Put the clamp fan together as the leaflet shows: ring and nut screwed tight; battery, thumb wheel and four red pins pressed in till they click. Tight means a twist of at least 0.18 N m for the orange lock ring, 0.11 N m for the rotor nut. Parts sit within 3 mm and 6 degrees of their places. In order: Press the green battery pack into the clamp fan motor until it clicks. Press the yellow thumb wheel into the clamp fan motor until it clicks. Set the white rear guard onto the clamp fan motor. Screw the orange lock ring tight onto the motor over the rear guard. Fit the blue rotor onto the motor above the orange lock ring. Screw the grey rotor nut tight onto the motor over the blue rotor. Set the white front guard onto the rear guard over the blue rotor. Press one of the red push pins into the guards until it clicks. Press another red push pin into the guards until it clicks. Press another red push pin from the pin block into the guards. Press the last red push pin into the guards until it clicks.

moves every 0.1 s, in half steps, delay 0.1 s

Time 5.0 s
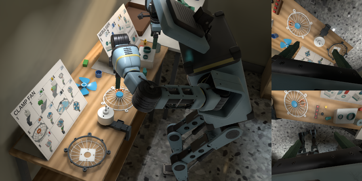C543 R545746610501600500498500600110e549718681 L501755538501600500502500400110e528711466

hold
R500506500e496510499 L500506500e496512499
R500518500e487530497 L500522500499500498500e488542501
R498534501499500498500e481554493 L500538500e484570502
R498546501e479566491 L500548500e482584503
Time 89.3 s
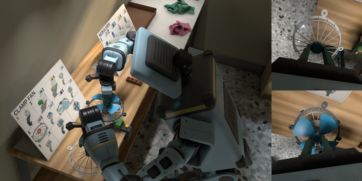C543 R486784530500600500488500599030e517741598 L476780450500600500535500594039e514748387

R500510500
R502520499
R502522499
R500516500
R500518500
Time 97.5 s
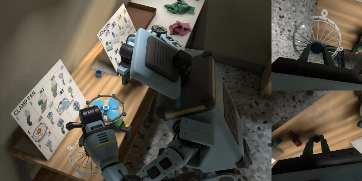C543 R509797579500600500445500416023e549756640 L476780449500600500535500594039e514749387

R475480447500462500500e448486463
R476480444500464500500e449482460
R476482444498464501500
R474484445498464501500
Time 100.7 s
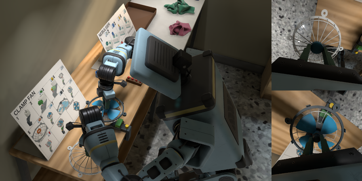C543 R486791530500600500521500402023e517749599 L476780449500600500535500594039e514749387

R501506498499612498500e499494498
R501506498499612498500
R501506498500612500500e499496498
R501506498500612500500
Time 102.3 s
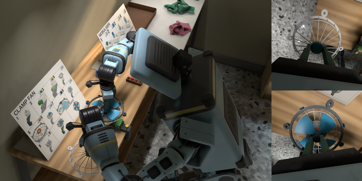C543 R486791530500600500498500600023e518741599 L476780449500600500535500594039e514748387

R500506500500612500500e501488498
R500506500500612500500
R501506502500612500500e505484503
R501506502500606500500
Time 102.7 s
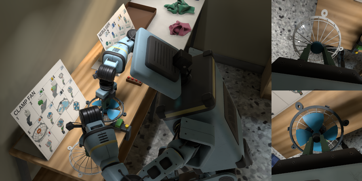C543 R486791530500600500573500568023e518738599 L476780449500600500535500594039e514748387

R501506502500566500500
R501506502500524500500
hold
hold
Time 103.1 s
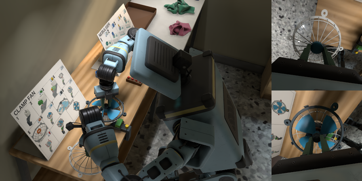C543 R486791530500600500594500535023e519737599 L476780449500600500535500594039e514748387

R501506502502500499510
R501506502502500499508
R500504500
hold
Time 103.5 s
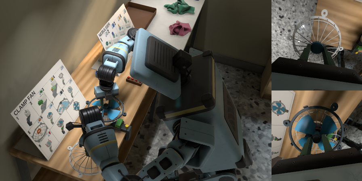C543 R486792530501600500594499535031e518737598 L476780449500600500535500594039e514749387

R500500500500494500500
R500498500500458500500
R500498500500418500500
R500500500500400500500e499510502
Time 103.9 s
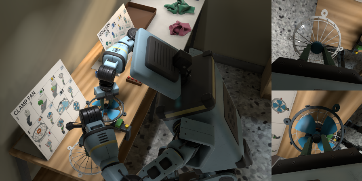C543 R486792530500600501584499554031e518739599 L476780449500600500535500594039e514748387

R500500500500396500500
R500500500500396500500
R500500500499396498500
R500498500500396500500e498510499
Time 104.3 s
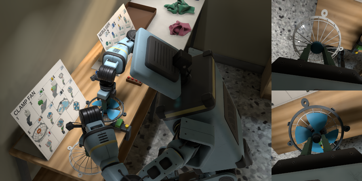C543 R486792530500600500522500597031e518742599 L476780449500600500535500594039e514748387

R500500500500396500500
R500498500500396500500
R500500500500396500500e497508497
R499500498500396500500
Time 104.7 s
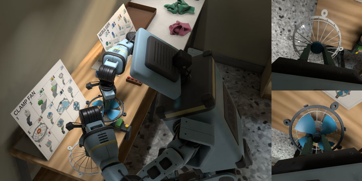C543 R486791530500600500447500585031e517744599 L476780449500600500535500594039e514749387

R500500500502396499500
R500498500502396499500e500504500
R500500500500396500500
R499500498500396500500
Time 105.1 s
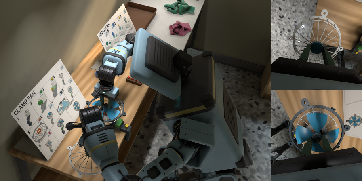C543 R486791530500600500403500523031e517745599 L476779449500600500535500594039e514748387

R500502500502396499500
R500498500500396500500
R500498500499398498500e501500502
R500500500500398500500
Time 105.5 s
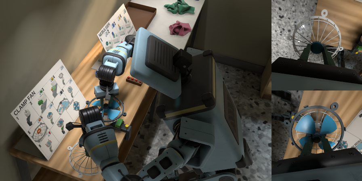C543 R486791530500600500414500448031e517747599 L476780449500600500535500594039e514748387

R500500500500396500500
R500498500500396500500
R500500500500396500500
R500500500500396500500e500500500
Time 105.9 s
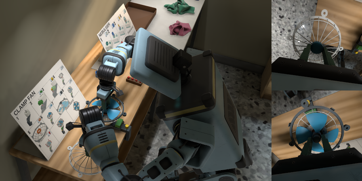C543 R486791530500600500475500403031e517750599 L476780449500600500535500594039e514748387

R499500498500396500500
R500498500500396500500
R500500500500404500500
R500500500500440500500
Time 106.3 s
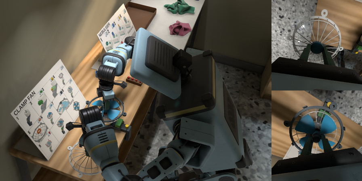C543 R486791529500600500550500413031e516750598 L476780449500600500535500594039e514748387

R500500500500478500500
hold
R500500500500500500469
hold
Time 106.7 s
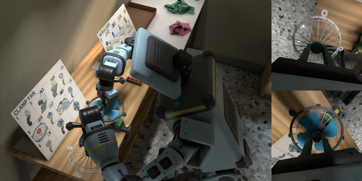C543 R486791530500600500565500424031e516751598 L476780449500600500535500594039e514748387

hold
hold
R501500498500508500500
R501500498500544500500
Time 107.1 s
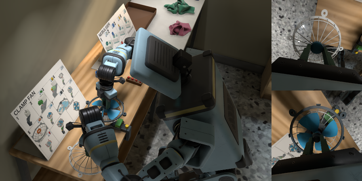C543 R486791530500600500564500423023e516751598 L476780449500600500535500594039e514748387

R501500498500582500500e499492498
R501500498500600500500
R501500498500604500500e500492500
R501500498500604500500
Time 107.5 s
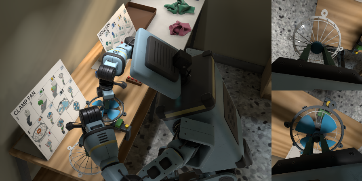C543 R486791530500600500510500401023e516749598 L476780450500600500535500594039e514749387

R501500498500606500500e503488503
R501500498500606500500
R501500498500606500500
R501500498500604500500
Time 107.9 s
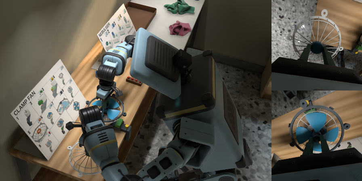C543 R486791530500600500437501422023e517748598 L476779450500600500535500594039e514748387

R501500498501604502500e503490503
R501500498501606502500 Le498504501
R501500498498606501500e500490500
R501500498498606501500
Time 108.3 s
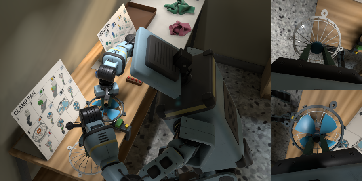C543 R486791530500600501401500489023e517746599 L476780449500600500535500594039e514749387

R501500498498604501500e502488501
R499502498499604502500
R499502498501606502500
R499502498500606500500e499486498
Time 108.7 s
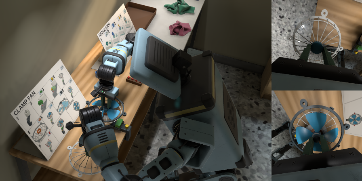C543 R486791530500600500421500562023e517744599 L476779450500600500535500594039e514749387

R499502498500604500500
R499502498501604502500
R499502498501606502500e501488498
R499502498501606502500
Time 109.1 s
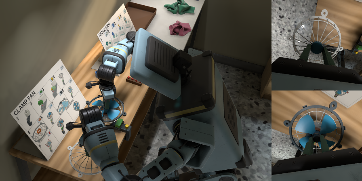C543 R486791530500600500487500599023e518741599 L476780450500600500535500594039e514749387

R499502498500604500500
R499502498500604500500e504482499
R499502498500604500500
R499502498501604502500
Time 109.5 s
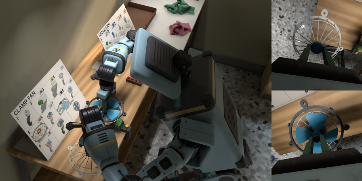C543 R486791530500600500561500579022e518738598 L476780450500600500535500594039e514749387

R500502500501598502500
R500502500500562500500
hold
hold
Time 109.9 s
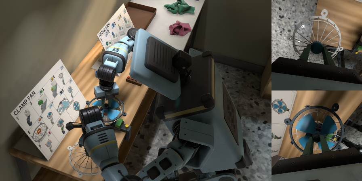C543 R486791530500600501594500534022e518737598 L476780449500600500535500594039e514749387

hold
R500502500500500500510
R500502500500500500509
hold
